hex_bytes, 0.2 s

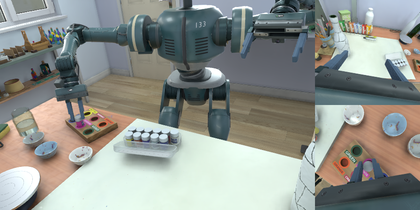R -364 444 771, 9 91 -41, -98 1 -20, 27. L 258 201 571, -50 53 -68, -79 3 61, 110. Base. Camera 501, -5 48 87, 99 11 0

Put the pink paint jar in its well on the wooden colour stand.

7DB80384D800800800A23800800800800800800000800800800
